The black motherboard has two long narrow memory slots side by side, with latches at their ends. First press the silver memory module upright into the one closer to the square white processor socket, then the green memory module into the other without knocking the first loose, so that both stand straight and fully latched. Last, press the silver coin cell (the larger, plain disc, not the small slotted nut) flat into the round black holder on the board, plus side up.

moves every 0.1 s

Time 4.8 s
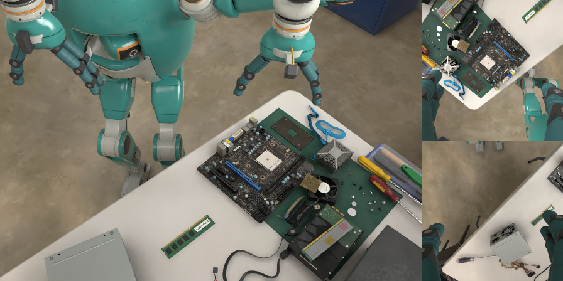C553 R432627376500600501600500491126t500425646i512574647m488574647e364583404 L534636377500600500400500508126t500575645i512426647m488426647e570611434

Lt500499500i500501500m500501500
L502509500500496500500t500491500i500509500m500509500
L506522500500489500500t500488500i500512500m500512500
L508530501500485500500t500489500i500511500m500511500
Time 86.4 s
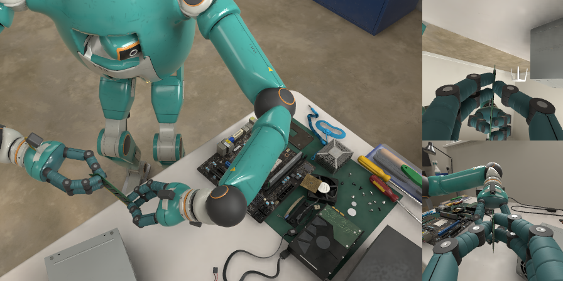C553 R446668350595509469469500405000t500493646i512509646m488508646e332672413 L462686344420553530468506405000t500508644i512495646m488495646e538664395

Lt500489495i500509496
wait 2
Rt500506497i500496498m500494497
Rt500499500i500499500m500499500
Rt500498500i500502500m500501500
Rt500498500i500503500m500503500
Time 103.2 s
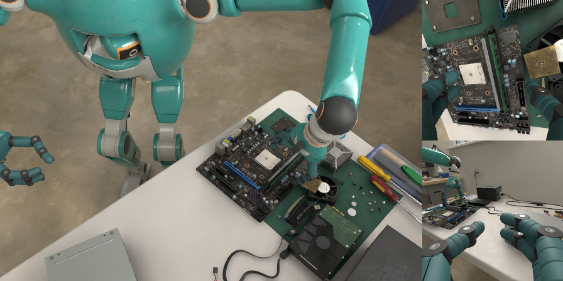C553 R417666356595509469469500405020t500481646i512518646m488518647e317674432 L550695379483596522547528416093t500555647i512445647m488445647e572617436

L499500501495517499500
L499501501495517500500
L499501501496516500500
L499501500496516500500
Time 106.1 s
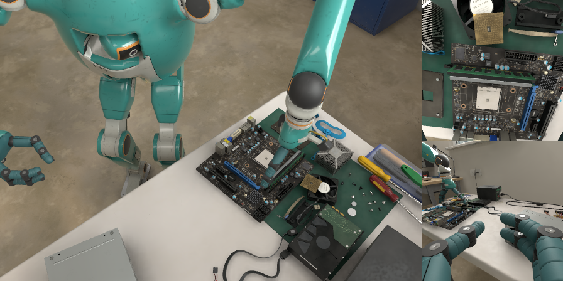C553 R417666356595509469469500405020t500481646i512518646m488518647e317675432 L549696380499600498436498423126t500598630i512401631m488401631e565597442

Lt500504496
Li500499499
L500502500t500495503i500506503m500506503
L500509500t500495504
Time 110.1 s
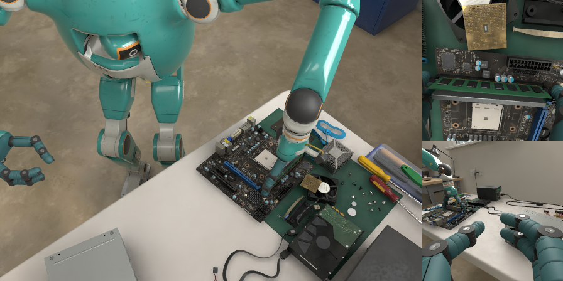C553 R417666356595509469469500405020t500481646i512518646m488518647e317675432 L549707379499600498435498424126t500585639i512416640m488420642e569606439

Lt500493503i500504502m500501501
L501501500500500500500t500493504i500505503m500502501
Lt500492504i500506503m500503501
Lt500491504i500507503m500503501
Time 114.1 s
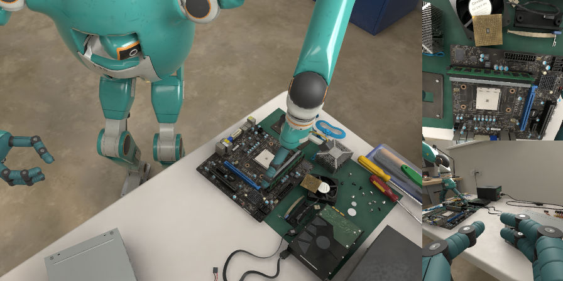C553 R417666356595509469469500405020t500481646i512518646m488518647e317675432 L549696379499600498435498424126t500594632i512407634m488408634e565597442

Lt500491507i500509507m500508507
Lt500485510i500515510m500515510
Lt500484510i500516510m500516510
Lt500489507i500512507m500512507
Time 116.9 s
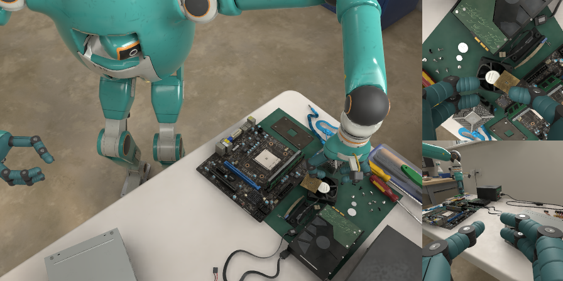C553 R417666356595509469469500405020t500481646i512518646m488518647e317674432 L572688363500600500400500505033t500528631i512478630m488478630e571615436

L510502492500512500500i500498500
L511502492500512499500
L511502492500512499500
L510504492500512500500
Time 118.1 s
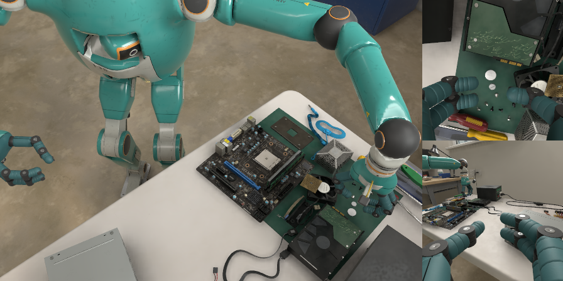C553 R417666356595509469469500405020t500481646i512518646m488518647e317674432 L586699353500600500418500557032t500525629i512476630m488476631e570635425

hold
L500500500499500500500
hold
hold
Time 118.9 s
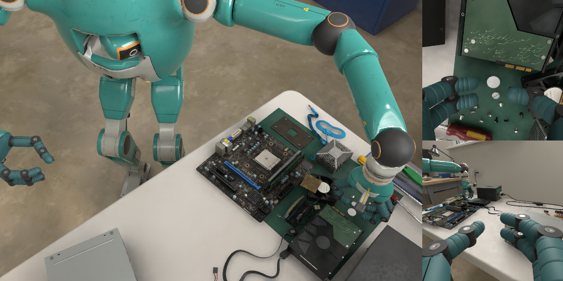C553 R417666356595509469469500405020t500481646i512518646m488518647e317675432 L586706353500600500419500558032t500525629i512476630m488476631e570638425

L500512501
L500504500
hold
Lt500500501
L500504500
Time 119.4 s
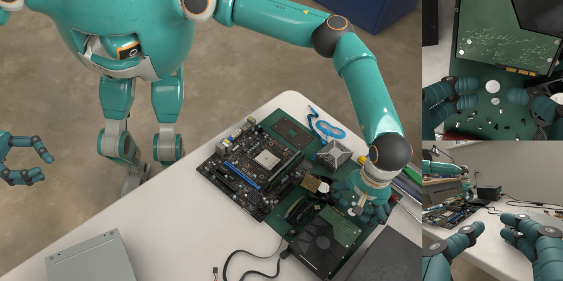C553 R416666356595509469469500405020t500481646i512518646m488518647e317675432 L586709353500600500419500558032t500525629i512476630m488476631e570639425

L500505500
L500507500
L500501500500500500500
Lt500501502
hold
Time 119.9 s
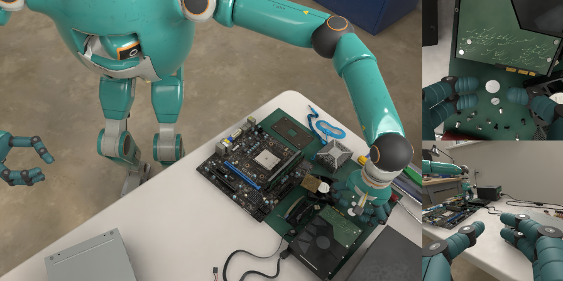C553 R417666356595509469469500405020t500481646i512518646m488518647e317675432 L586709353499600500419499558032t500525630i512476630m488476631e570639425

hold
L500501500
hold
L500501500500500499500t500495500i500505500m500505500
hold
Li500505500m500505500
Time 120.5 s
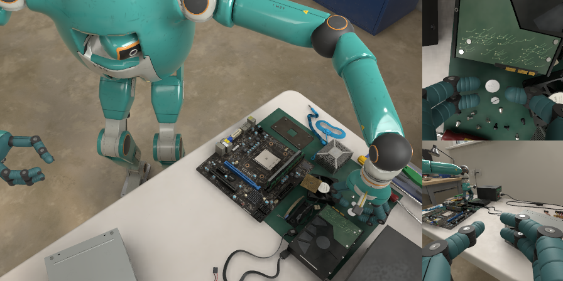C553 R416666356595509469469500405020t500481646i512518646m488518647e317675432 L586708353500600500419500558027t500522630i512479630m488479631e570639425

Lt500497499i500505500m500505500
Lt500497499i500505500m500505500
Li500505500m500505500
Lt500497500i500505500m500505500
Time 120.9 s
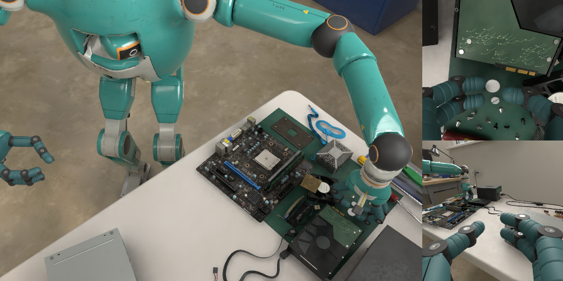C553 R417666356595509469469500405020t500481646i512518646m488518647e317675432 L586709353500600500419500558018t500519629i512484630m488484631e570639425

Lt500496500i500505500m500505500
Lt500496500i500505500m500505500
Lt500496500i500505500m500505500
Lt500496500i500505500m500505500
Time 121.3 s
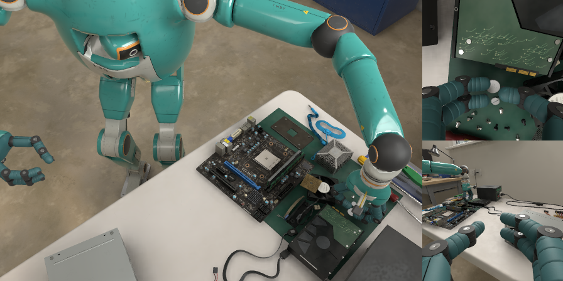C553 R417666356595509469469500405020t500481646i512518646m488518647e317675432 L586709353500600500419500558008t500515629i512490631m488490631e570639425

Lt500496500i500505500m500505500
Lt500496500i500505500m500505500
Lt500495500
L500501500t500495500i500502500m500502500
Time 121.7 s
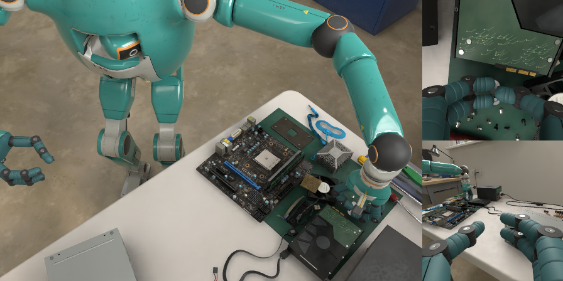C553 R417666356595509469469500405020t500481646i512518646m488518647e317675432 L586709353500600500419500558000t500511630i512495631m488495631e570639425

Lt500495500
Lt500500499i500501499m500501499
Lt500499499i500502499m500502499
hold
L500499500500501500500
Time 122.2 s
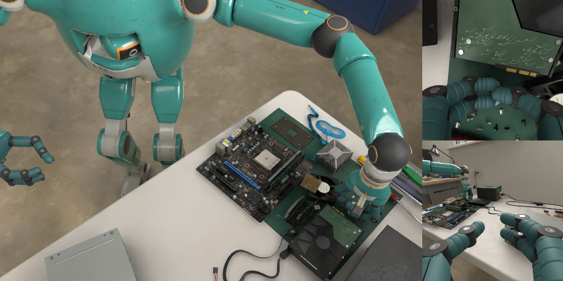C553 R417666356595509469469500405020t500481646i512518646m488518647e317675432 L586709353500600500419500559000t500507629i512497630m488497630e570639425

L500496499
L500493499500503500500
L500493499500508500500
L499495499500512500500
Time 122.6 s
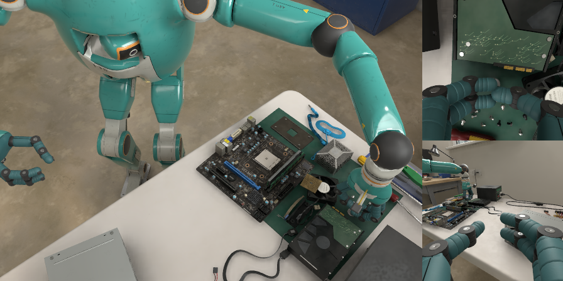C553 R417666356595509469469500405020t500481646i512518646m488518647e317675432 L586707352500600500424500565000t500507629i512497630m488497630e570638425

L499496498500514500500
L499496498500515500500
L500497498500515500500
L500497498500513500500
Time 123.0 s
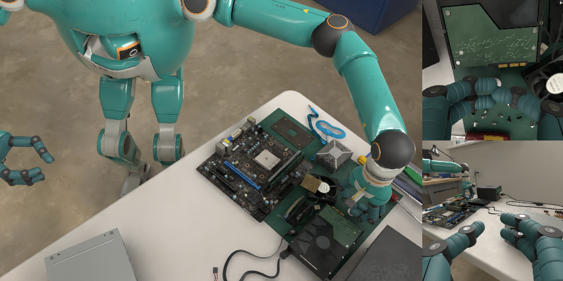C553 R417666356595509469469500405020t500481646i512518646m488518647e317675432 L586705352500600500440500580000t500507629i512497630m488497630e570638424

L500498499500508500500
L500500500
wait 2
Lt500499502
Lt500499502
Lt500501502
Lt500502502
Lt500503502
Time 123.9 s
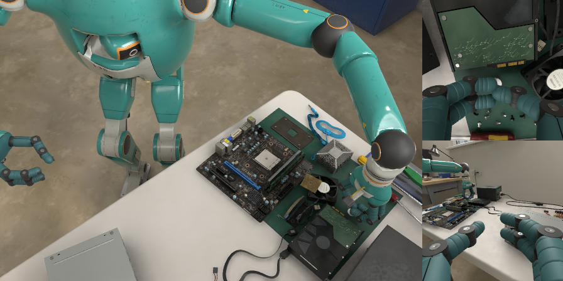C553 R417666356595509469469500405020t500481646i512518646m488518647e317675432 L586705351500600500444500583000t500509632i512497630m488497630e570638424

Lt500502502
Lt500502502
hold
Lt500502502
hold
Lt500502502
hold
L500500501500501500500
L500501503500506500500t500501501
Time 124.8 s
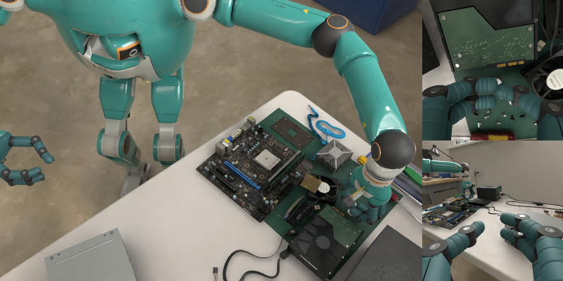C553 R417666356595509469469500405020t500481646i512518646m488518647e317675432 L586705352500600500445500583000t500512636i512498630m488498630e570638424

L500503505500510500500
L499505505499512500500
L499505504499512500500
L500506503500508500500
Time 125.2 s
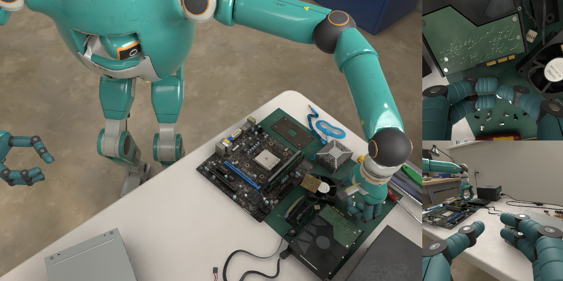C553 R417666356595509469469500405020t500481646i512518646m488518647e317675432 L586707354500600499459501591000t500513636i512498630m488498630e571637427

L500507502500504500500
hold
L500501501
hold
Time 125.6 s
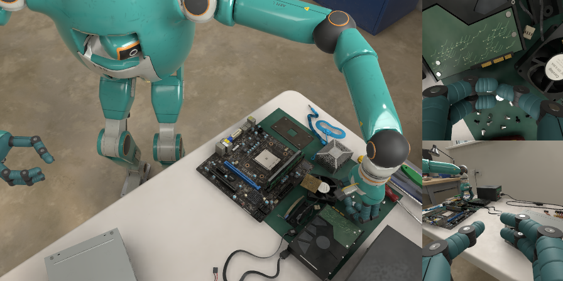C553 R417666356595509469469500405020t500481646i512518646m488518647e317675432 L586708354500600499463501593000t500513637i512498630m488498630e571637427

L500500500
hold
L500501500
L500502500
L500503500
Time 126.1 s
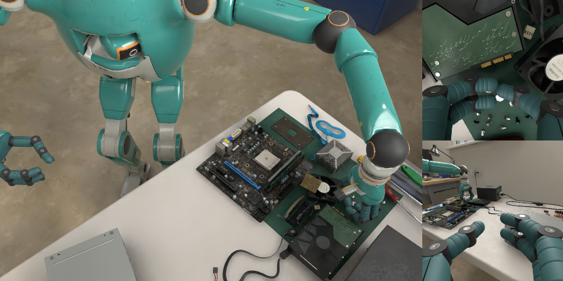C553 R417666356595509469469500405020t500481646i512518646m488518647e317675432 L586709354500600499462501593000t500513637i512498630m488498630e571637427

L500503500
L500503500
L500503500
L500503500
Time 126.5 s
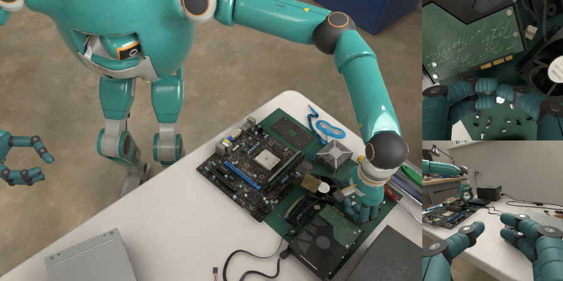C553 R416666356595509469469500405020t500481646i512518646m488518647e317675432 L586710354500600499462501593000t500513636i512498630m488498630e571638427

L500500500
hold
Lt500499500
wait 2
Lt500500501
L500500500500499500500t500501501
L501500498501497500500
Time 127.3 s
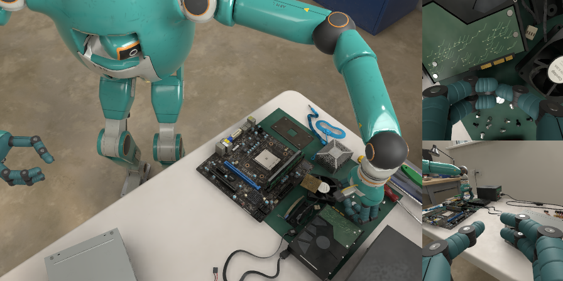C553 R417666356595509469469500405020t500481646i512518646m488518647e317675432 L586710354500600499461501592000t500512637i512498630m488498630e571638427

L502500495501493500500t500502500
L503500494501488500500
L504501494500484500500
L505500494500483500500
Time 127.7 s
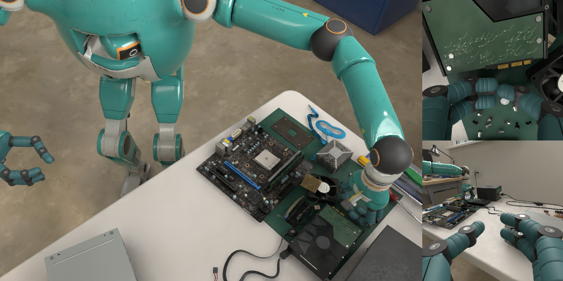C553 R417666356595509469469500405020t500481646i512518646m488518647e317675432 L587710352500600500444500583000t500514636i512498630m488498630e570640424

L505500494500482500500t500499500
L505501494500482500500
L505499495500484500500t500498500
L503495497500490500500
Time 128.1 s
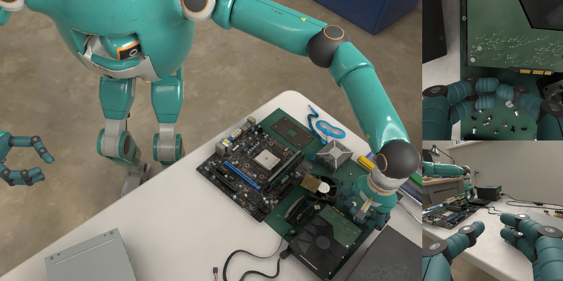C553 R417666356595509469469500405020t500481646i512518646m488518647e317675432 L589709349500600501426499567000t500513636i512498630m488498630e568642420

L500492499500496500500
Lt500501501
hold
L500500500t500501500
hold
L500499500t500496493i500495501m500495501
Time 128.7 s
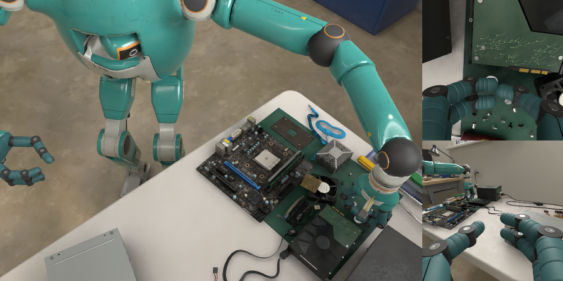C553 R417666356595509469469500405020t500481646i512518646m488518647e317675432 L589708349500600501425499566000t500513637i512498630m488498630e568641420

L500496500t500504493i500487501m500487501
L500494499500501500500t500512495i500483500m500483500
L500494498499503500500i500484500m500484500
L500495498499504500500
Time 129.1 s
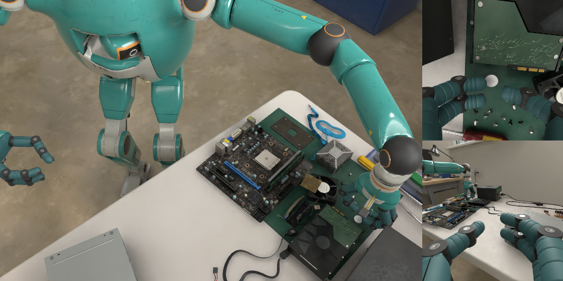C553 R417666356595509469469500405020t500481646i512518646m488518647e317675432 L589706349500600500426500567021t500521631i512483630m488483630e568640420

L500497499500505499500
L500498499500505499500t500501499
Lt500500499
L500500499
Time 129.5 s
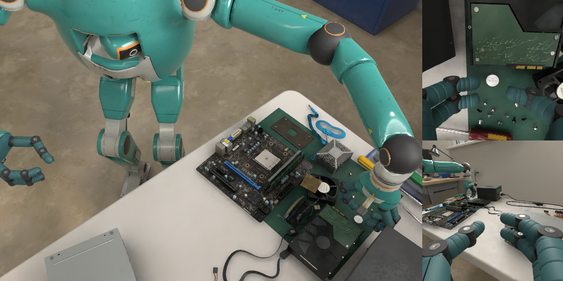C553 R417666356595509469469500405020t500481646i512518646m488518647e317675432 L589705348501600500430501572029t500524630i512478631m488478631e568640420

hold
hold
L500511500
L500520500500500501500
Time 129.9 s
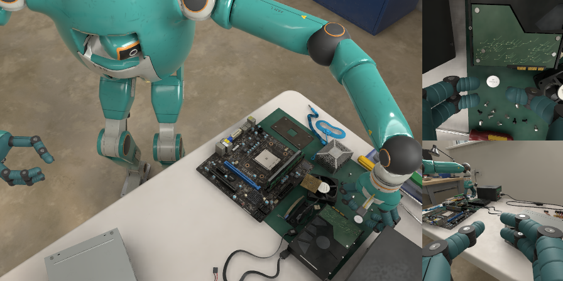C553 R416666356595509469469500405020t500481646i512518646m488518647e317675432 L589706348500600500430501572029t500524629i512477631m488477631e567641420

L500516500
hold
hold
hold
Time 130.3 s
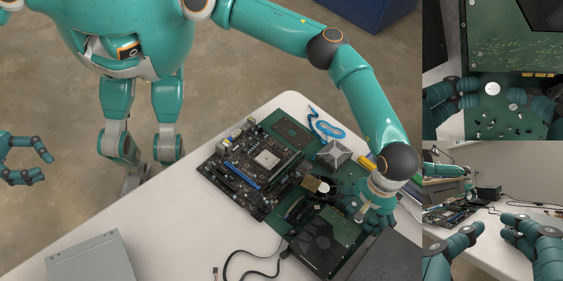C553 R416666356595509469469500405020t500481646i512518646m488518647e317675432 L589710348500600500430500572029t500524629i512477631m488477631e567643419

hold
L500501500
L500502500
L500503500
L500504500
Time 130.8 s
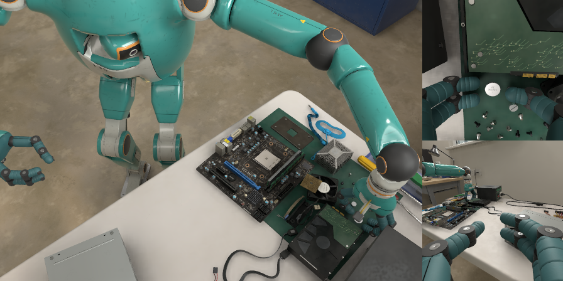C553 R417666356595509469469500405020t500481646i512518646m488518647e317675432 L589711348500600500430500572029t500524629i512477631m488477631e567643419

L500504500
L500503500
L500503500
hold
L500500500
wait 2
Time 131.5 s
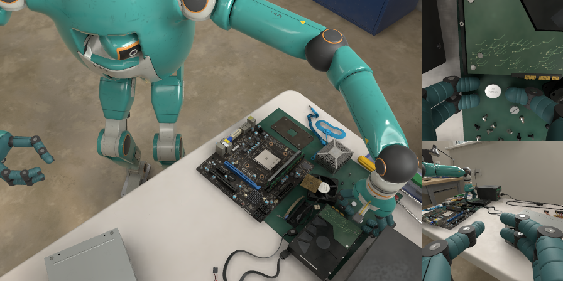C553 R417666356595509469469500405020t500481646i512518646m488518647e317675432 L589712348500600500430500572029t500524629i512478630m488478630e567644419

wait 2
Lm500500501
Lt500495500i500505500m500504500
Lm500505500
L500501500m500505500
Lt500497500i500505500m500505500
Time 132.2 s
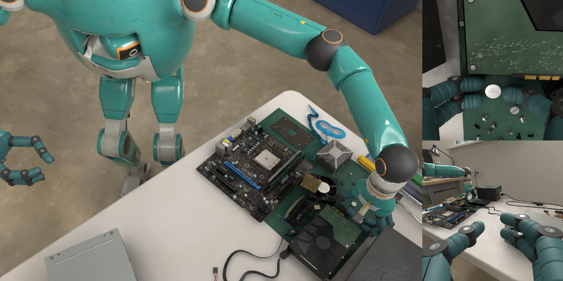C553 R417666356595509469469500405020t500481646i512518646m488518647e317675432 L589712348500600500430500572020t500519629i512482630m488482630e567644419

Li500505500m500505500
L500501500t500497500
L500502500t500497500i500505500m500505500
Lt500496500i500505500m500504500
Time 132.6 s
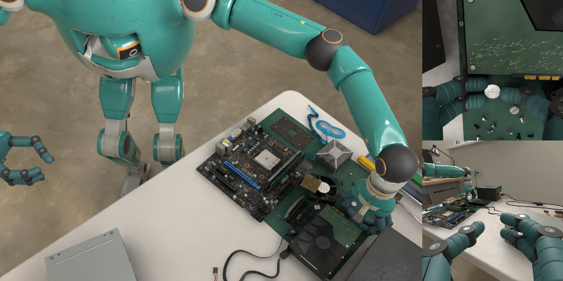C553 R416666356595509469469500405020t500481646i512518646m488518647e317675432 L589712348500600500430500572012t500517629i512488630m488487630e567644419

Lt500496500i500505500m500504500
Lt500501500i500505500m500499500
L500502500i500505500
Li500506500m500499500
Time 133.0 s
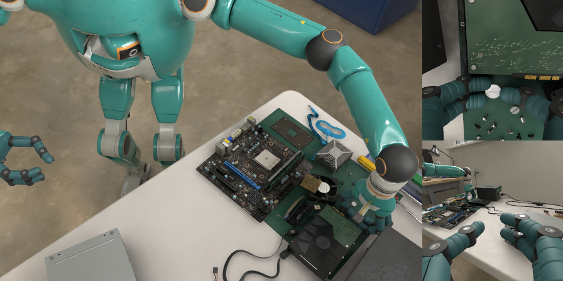C553 R417666356595509469469500405020t500481646i512518646m488518647e317675432 L589712348500600499430500572012t500517629i512491631m488486630e567644419

Li500506499
L500501501t500497499i500501498m500502499
Li500500499
Lt500496499i500500499
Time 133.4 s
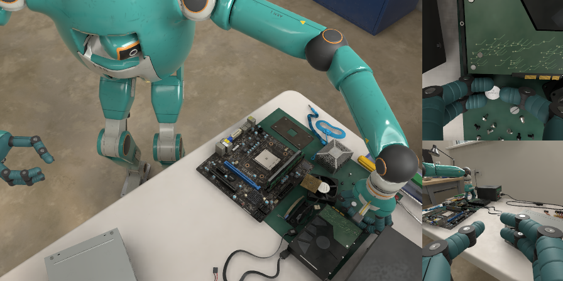C553 R416666356595509469469500405020t500481646i512518646m488518647e317675432 L589712348500600500430500572009t500516629i512493630m488486630e567644419

L500501500
hold
Lt500498499
L500499500
L500495500
L500490500
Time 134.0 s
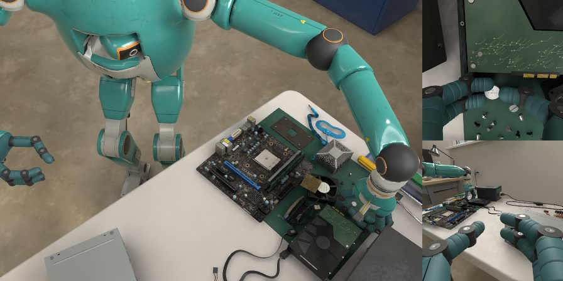C553 R417666356595509469469500405020t500481646i512518646m488518647e317675432 L589711348500600500430500572009t500516629i512493630m488486631e567643419

L500484500
L499481500
L496479501
L491478503
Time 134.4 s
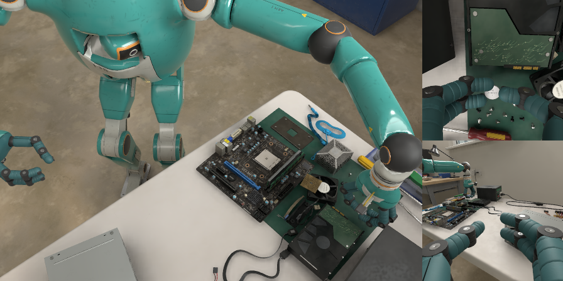C553 R417666356595509469469500405020t500481646i512518646m488518647e317675432 L588702349500600499430500572009t500516629i512493630m488486631e568639421

L483478508500501500500
L472480512
L462484515500501500500
L455488517501502500500
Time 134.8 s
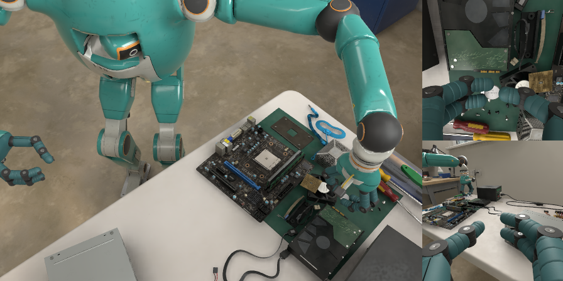C553 R417666356595509469469500405020t500481646i512518646m488518647e317675432 L574694354500600499431501573009t500516629i512493630m488486631e571630428

L452492518
L452496519500502501500
L452498519500502501500
L452499519
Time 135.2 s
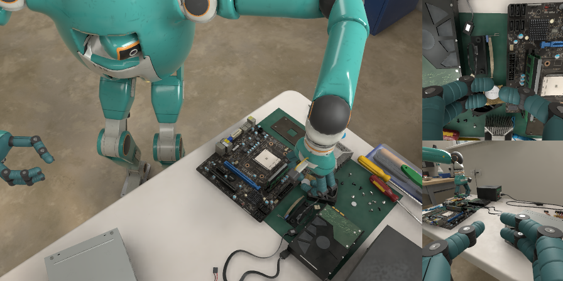C553 R417666356595509469469500405020t500481646i512518646m488518647e317675432 L553692362500600499433501575009t500516629i512493630m488486631e572621433

L453501519501501500500
L453504518501502500500
L453506518500502501500
L455508518500502501500
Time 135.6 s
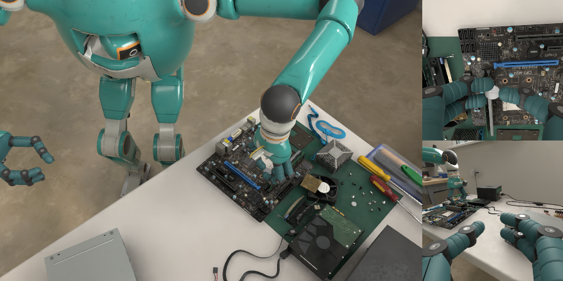C553 R417666356595509469469500405020t500481646i512518646m488518647e317675432 L533694370500600499435501576009t500516629i512493630m488486631e572622433

L457511516
L461514514500501500500
L470517511500501500500m500504499
L480519508500501501500
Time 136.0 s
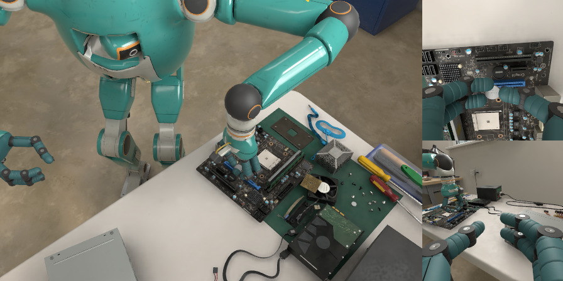C553 R417666356595509469469500405020t500481646i512518646m488518647e317675432 L517701376500600499437501577009t500516629i512493630m488486631e571632428

L490521504
L497518501
L500510500
hold
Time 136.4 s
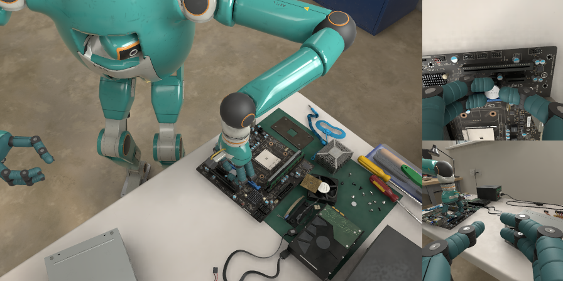C553 R417666356595509469469500405020t500481646i512518646m488518647e317675432 L516706376500600499437500578009t500516629i512493630m488486631e571637426

hold
L500501499
L499502499
L499503499
L499503499
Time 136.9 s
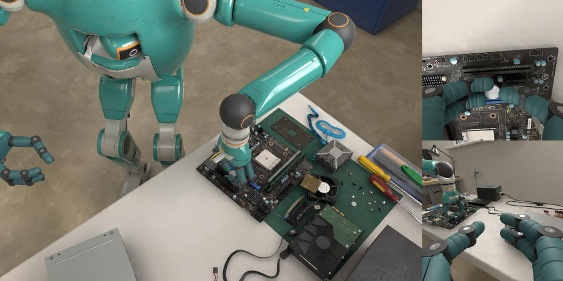C553 R417666356595509469469500405020t500481646i512518646m488518647e317675432 L515707376500600499437500578009t500516629i512493630m488486631e571638426

hold
hold
hold
L500500499
hold
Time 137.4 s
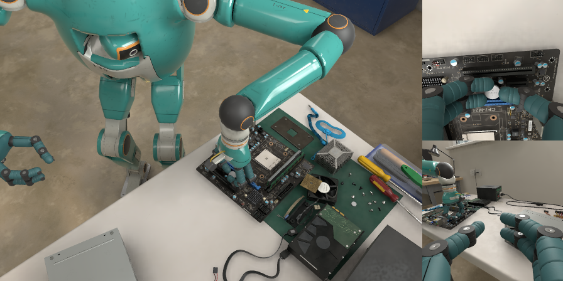C553 R417666356595509469469500405020t500481646i512518646m488518647e317675432 L515708376500600499437500578009t500516629i512493630m488486631e570639426

hold
hold
hold
L499500500
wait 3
Lt500499500m500502499
Lt500499500m500501500
Lt500502500i500498500m500498500
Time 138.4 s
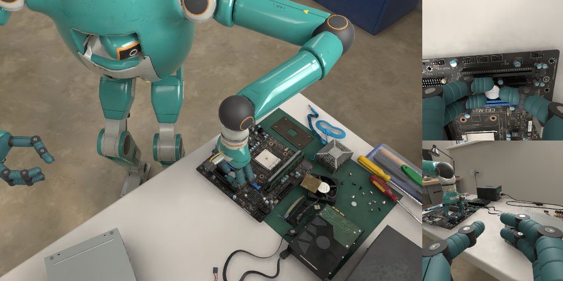C553 R417666356595509469469500405020t500481646i512518646m488518647e317675432 L515708376500600499437500578009t500516630i512493630m488486631e570639425

Lt500503500i500497500m500497500
Lt500505500i500494500m500495500
Lt500502500i500491501m500497500
Li500491501
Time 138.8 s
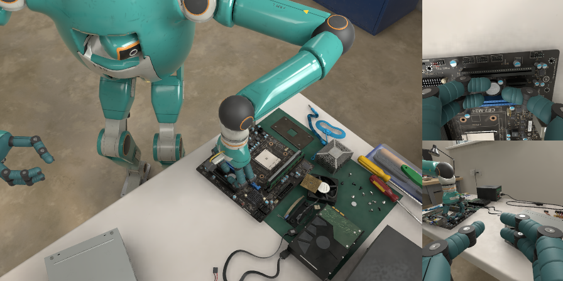C553 R417666356595509469469500405020t500481646i512518646m488518647e317675432 L515708376500600499437500578017t500520630i512489630m488482631e570639426

Li500492501
Li500494500
Li500495500
hold
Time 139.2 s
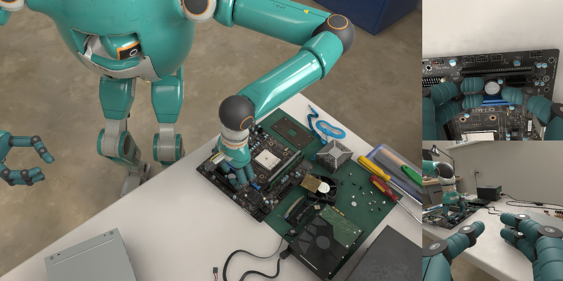C553 R417666356595509469469500405020t500481646i512518646m488518647e317675432 L515708376500600500437500578020t500519629i512482629m488482631e570639426

Li500497501
Li500498501
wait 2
Li500499502
hold
